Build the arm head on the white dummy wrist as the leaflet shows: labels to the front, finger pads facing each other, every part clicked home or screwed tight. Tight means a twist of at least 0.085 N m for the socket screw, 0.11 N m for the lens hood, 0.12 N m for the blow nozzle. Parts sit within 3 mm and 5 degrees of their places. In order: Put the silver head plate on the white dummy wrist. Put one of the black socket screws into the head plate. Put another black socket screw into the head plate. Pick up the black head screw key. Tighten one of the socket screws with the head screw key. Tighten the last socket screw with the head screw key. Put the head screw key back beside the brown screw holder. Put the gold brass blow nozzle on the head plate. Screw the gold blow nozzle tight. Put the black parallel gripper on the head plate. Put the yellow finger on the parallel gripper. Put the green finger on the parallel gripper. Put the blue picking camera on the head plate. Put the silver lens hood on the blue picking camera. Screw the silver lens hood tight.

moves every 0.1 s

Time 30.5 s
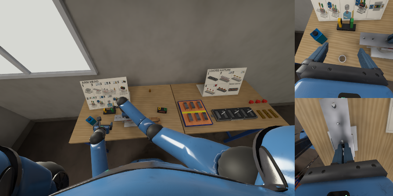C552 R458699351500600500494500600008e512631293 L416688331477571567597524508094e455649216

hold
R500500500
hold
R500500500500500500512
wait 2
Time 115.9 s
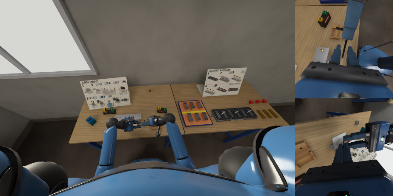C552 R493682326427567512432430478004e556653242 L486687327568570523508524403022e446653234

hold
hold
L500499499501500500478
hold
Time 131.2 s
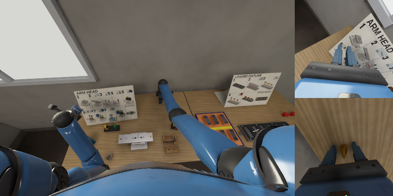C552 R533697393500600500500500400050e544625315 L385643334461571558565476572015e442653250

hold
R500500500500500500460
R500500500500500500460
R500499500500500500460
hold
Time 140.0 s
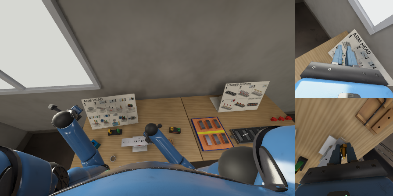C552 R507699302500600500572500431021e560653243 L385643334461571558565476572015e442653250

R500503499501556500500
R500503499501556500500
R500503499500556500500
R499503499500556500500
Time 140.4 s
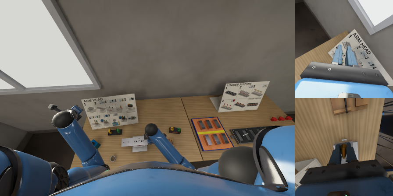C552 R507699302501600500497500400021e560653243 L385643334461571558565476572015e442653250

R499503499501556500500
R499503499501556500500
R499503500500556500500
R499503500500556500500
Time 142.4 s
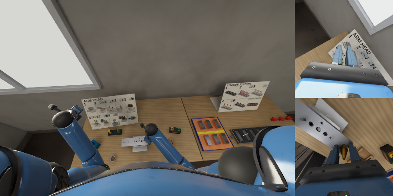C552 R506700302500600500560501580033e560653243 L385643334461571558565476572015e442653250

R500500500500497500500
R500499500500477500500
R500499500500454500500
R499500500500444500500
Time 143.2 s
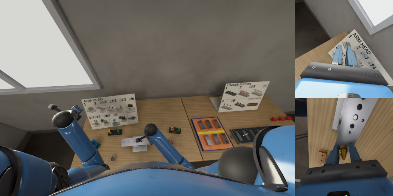C552 R506700301500600500436500577033e560653243 L385643334461571558565476572015e442653250

R500500499500443500500
R501500499500443500500
R501500500500442500500
R501500500499442499500
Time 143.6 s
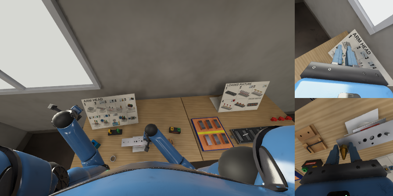C552 R507700301500600500401500512033e560653243 L385643334461571558565476572015e442653250

R500500500499443499500
R500499500500443500500
R500499500500442500500
R501500500500442500500
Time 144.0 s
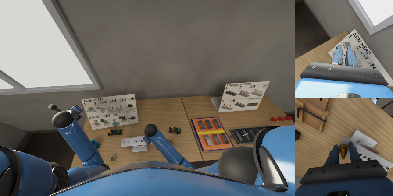C552 R507700301501600501435501424033e560653243 L385643334461571558565476572015e442653250

R501500500500443500500
R500500501500443500500
R500500501500442500500
R500500501500442500500
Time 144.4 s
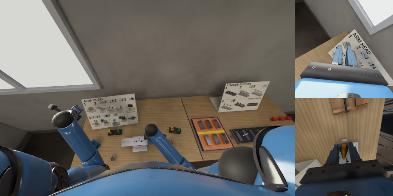C552 R507700302500600501517501401033e560653243 L385643334461571558565476572015e442653250

R500500500500443499500
R500500500500443499500
R500500500500443500500
R499500500499442500500
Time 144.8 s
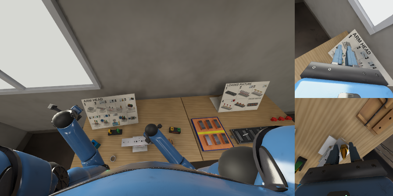C552 R507701302500600501586500449033e560653243 L385643334461571558565476572015e442653250

R499499500499446500476
R500499500500467500500
hold
R500500500500498500500
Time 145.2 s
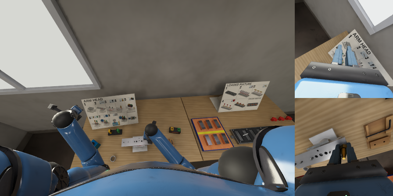C552 R507700302500600500599500487021e560653243 L385643334461571558565476572015e442653250

hold
hold
R500500500500504500500
R500500500500525500500
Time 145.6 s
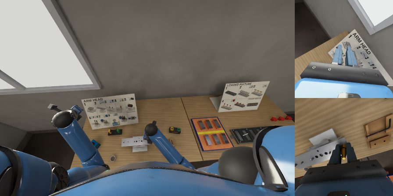C552 R507700302500600500598500481021e560653243 L385643334461571558565476572015e442653250

R500500500500546500500
R500500500501555500500
R500500500501557500500
R500500500501558500500
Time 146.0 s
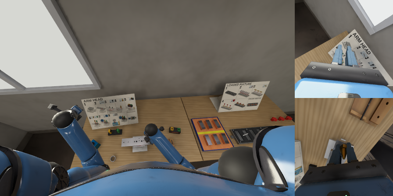C552 R507700302500600500552500415021e560653243 L385643334461571558565476572015e442653250

R500500500501558500500
R500500500501558500500
R500500499501557500500
R500500499501557500500
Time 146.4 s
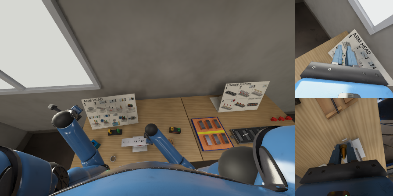C552 R507700301500600500468500405021e560653243 L385643334461571558565476572015e442653250

R500500499501558500500
R499500499501558500500
R499500499501557499500
R499500499501557499500
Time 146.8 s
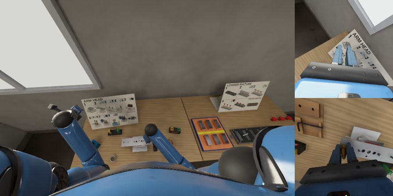C552 R507700301501600500411500454021e560653243 L385643334461571558565476572015e441653249

R499500500501558500500
R499500500500558500500
R499500500500557499500
R499500500501557499500
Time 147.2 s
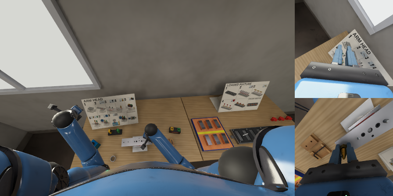C552 R506701301500600500412501548021e560653243 L385642334461571558565476572015e442653250

R499500500501558500500
R499500500500558500500
R499500500500558500500
R499500500501558500500
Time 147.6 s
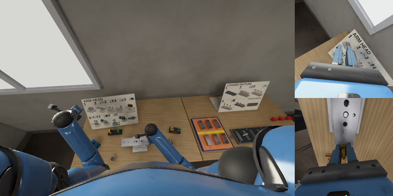C552 R506701301500600500470500595021e560653243 L385643334461571558565476572015e442653250

R499500500500557500500
R499500500500557500500
R499500500501554500500
R499500500500534500500
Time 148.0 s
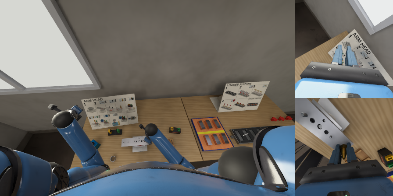C552 R506701302500600500557500582021e560653243 L385642334461571558565476572015e441653250

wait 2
R499500500500500500500
hold
R499500500500500500512
hold
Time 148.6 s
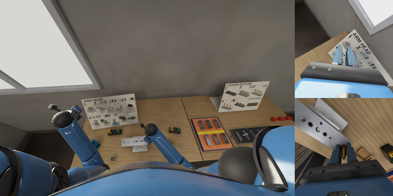C552 R506701302500600500561500579021e560653243 L385642334461571558565476572015e441653250

hold
hold
R500500500500495500500
R501500500500476500500
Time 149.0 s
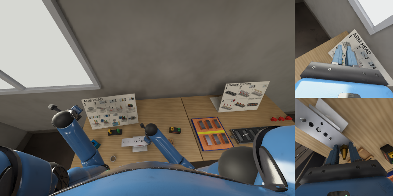C552 R506701302500600500559500581033e560653243 L385643334461571558565476572015e442653250

R501500500500456500500
R500500500500447500500
R500499499500445500500
R500499499500445500500
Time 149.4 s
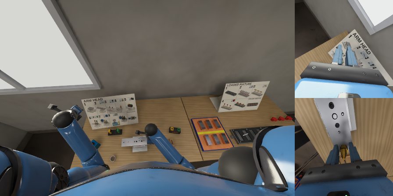C552 R506701302500600500489500599033e560653243 L385643334461571558565476572015e442653250

R500500499500445500500
R500500500500445500500
R500500500500444499500
R500500500500444499500
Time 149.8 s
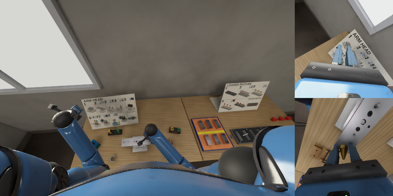C552 R506701301501600500419500558033e560653243 L385643334461571558565476572015e442653250

R501500499499445500500
R501500499499445500500
R500500500500445500500
R500499500500445500500
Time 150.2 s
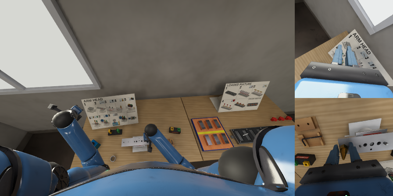C552 R507701301501600500402501478033e560653243 L385643334461571558565476572015e442653250

R501499500500445500500
R501500500500445500500
R500500501500445500500
R500500501500445499500
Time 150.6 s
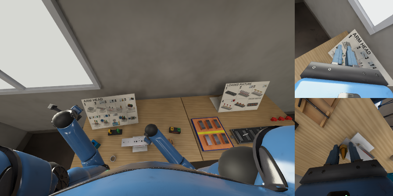C552 R507701301500600501450501413033e560653243 L385643334461571558565476572015e442653250

R500500500500445499500
R500500500500444500500
R500500500500448500476
R500500500500468500500
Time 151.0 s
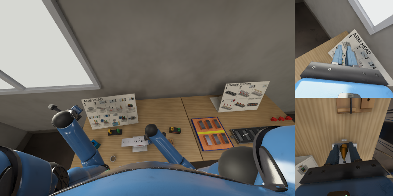C552 R507701302500600501521501402033e560653243 L385643334461571558565476572015e442653250

hold
hold
R500499500500500500500
hold
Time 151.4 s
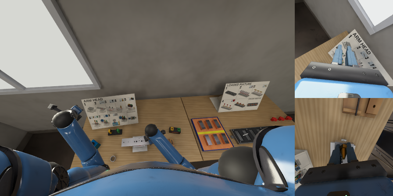C552 R507701302500600501539501408021e560653243 L385643334461571558565476572015e442653250

R500499500500504500500
R500499500500523500500
R501499500500544500500
R500499500500553500500
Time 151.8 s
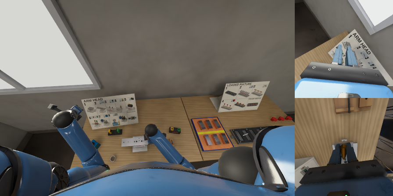C552 R507701302500600501505501400021e560653243 L385643334461571558565476572015e442653250

R500499499500555500500
R500499499500555500500
R500499499500555500500
R500499499500556500500
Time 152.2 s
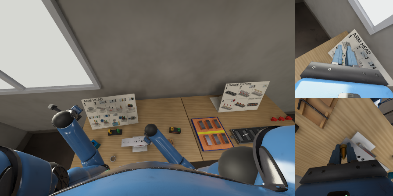C552 R507701301501600500430501429021e560653243 L385643334461571558565476572015e442653249

R500499499500555500500
R500499499501555500500
R499499499501555500500
R499499499501555500500
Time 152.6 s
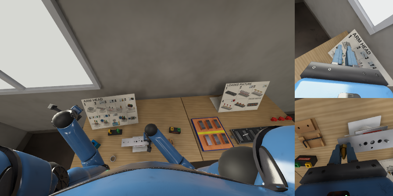C552 R507701301501600500400501504021e560653243 L385643334461571558565476572015e442653249

R499499499501555500500
R499499499501555500500
R499499500501556500500
R499499500500556500500
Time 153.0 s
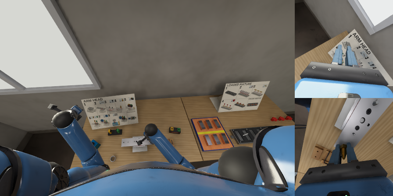C552 R506701301500600500437501577021e560653243 L385643334461571558565476572015e442653249

R499499500500555500500
R499499500501555500500
R499499500500555500500
R499499500500555500500
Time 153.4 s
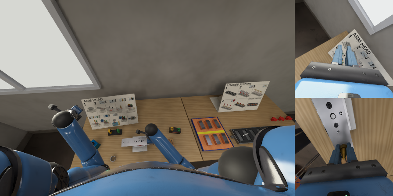C552 R506701301500600500504500600021e560653243 L385642334461571558565476572015e441653250

R499499501501552499512
R499499501500532500500
R499499501500511500500
hold
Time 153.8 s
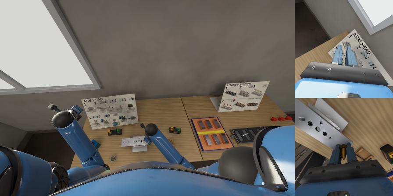C552 R507701302500600500560500580021e560653243 L385642334461571559565476572015e442653250

hold
hold
R500500499500496500500
R500500499500477500500
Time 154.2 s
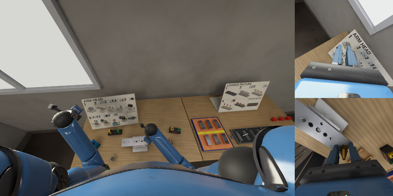C552 R506701302500600500558500581033e560653243 L385643334461571558565476572015e442653250

R500500499500456500500
R500500499500447500500
R500500499500445500500
R500500500500444500500
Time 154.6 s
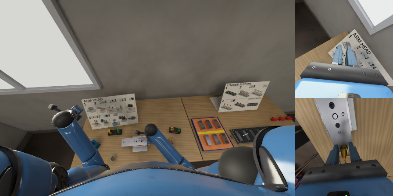C552 R506701301500600500489500599033e560653243 L385643334461571558565476572015e442653250

R500500500499445500500
R501500500499445500500
R501499499500445500500
R500499499500445500500
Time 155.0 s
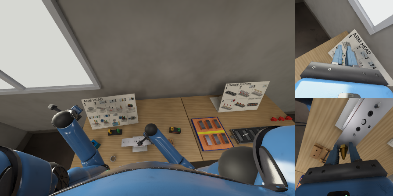C552 R507701301500600500425501566033e560653243 L385643334461571558565476572015e442653250

R500500500500445500500
R500500500500444500500
R501500500500445500500
R501500500500445499500
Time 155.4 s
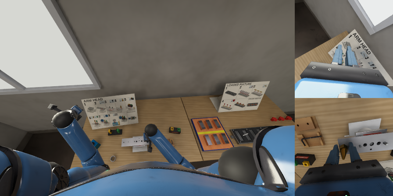C552 R507701301500600500402500478033e560653243 L385643334461571558565476572015e442653250

R501500500500445499500
R500500500500445500500
R500500500499445500500
R500500500499444500500
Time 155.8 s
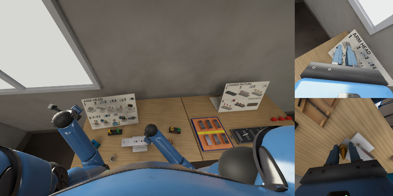C552 R507701301501600500451501413033e560653243 L385643334461571558565476572015e442653250

R500499501500445500500
R500499501500445500500
R500500500500449500476
R500500500500468500500
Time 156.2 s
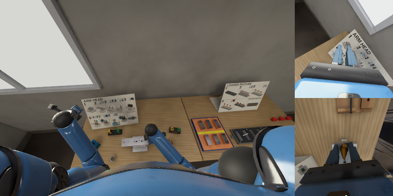C552 R507701302500600500521500402033e560653243 L385643334461571558565476572015e442653250

R500500500500489500500
hold
hold
hold
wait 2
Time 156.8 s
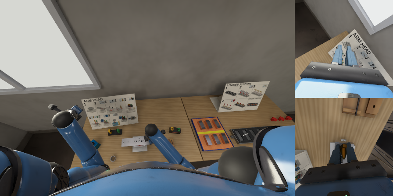C552 R507701302500600500539500408021e560653243 L385643334461571558565476572015e442653250

R500500500501522500500
R500500500501544500500
R500500500500551500500
R500500499501552500500
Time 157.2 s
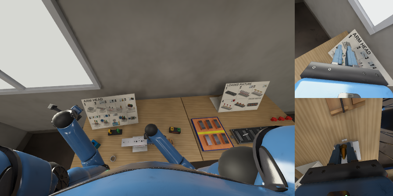C552 R507701301500600500488500401021e560653243 L385643334461571558565476572015e442653250

R500500499501553500500
R500500499500552500500
R500500499500552500500
R500500499501552500500
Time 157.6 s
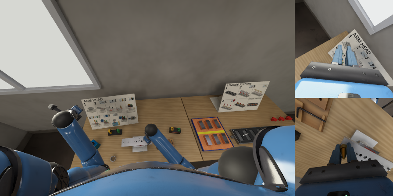C552 R507701301501600500421501439021e560653243 L385643334461571558565476572015e442653249

R500500499500553500500
R499500499500553500500
R499500499501552500500
R499500499501552500500
